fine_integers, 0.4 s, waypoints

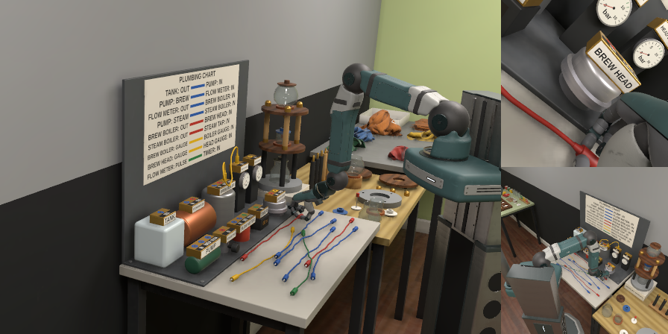R 331 -437 -3, 1 -19 -98, 60 -79 15, 2, tips 18 34 105, 18 58 107, 7 44 71. Base. Camera 1060 1523 777, -25 -93 -27, -97 24 6
33091,-43678,-337,28083,9366,-739,178,1771,3400,10489,1850,5771,10739,666,4383,7146,0,0,0

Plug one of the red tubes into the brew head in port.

32619,-42855,-409,27049,11202,-2303,26,1851,3728,10393,1960,5165,10450,669,4389,6706,1,0,-5
